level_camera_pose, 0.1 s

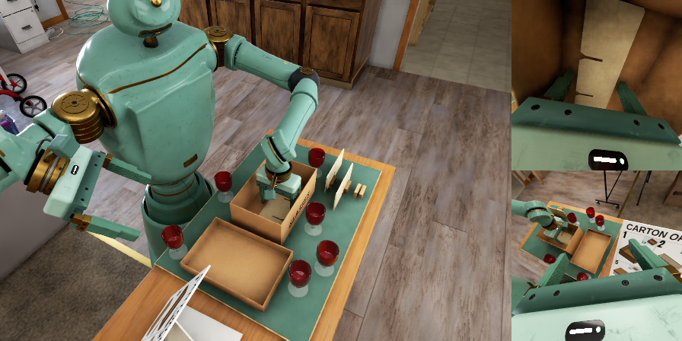R -214 417 353, 76 65 6, 8 0 -100, 110. L 35 731 604, 1 100 0, -86 1 50, 80. Base. Camera 759, -3 70 71, 100 4 0
R446604338576565506508500400110 L509683401501600500414501550080 B500500500

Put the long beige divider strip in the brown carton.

L509684401501600500414501550080
